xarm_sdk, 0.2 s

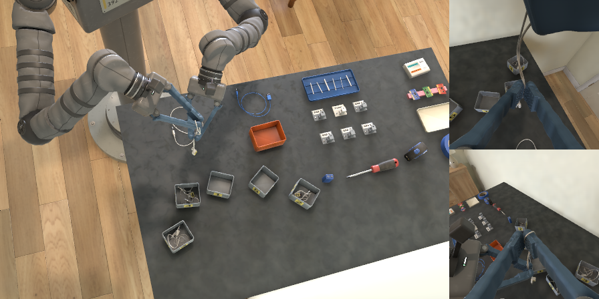R 602 -97 1217, 73 51 -46, 57 -82 0, 0. L 592 -89 1092, 49 -61 -62, -78 -62 0, 0. Camera 941 -390 2226, -22 28 -93, 60 80 10
right.set_servo_cartesian([602.4, -97.4, 1217.0, 179.6, -62.3, 35.2])
right.set_gripper_position(0)
left.set_servo_cartesian([592.0, -89.1, 1091.9, -180.0, -51.6, -51.4])
left.set_gripper_position(1)

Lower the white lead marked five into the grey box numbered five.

right.set_servo_cartesian([627.9, -138.2, 1188.0, 179.6, -62.3, 35.3])
left.set_servo_cartesian([591.9, -89.3, 1091.7, -179.5, -58.7, -51.8])
left.set_gripper_position(0)
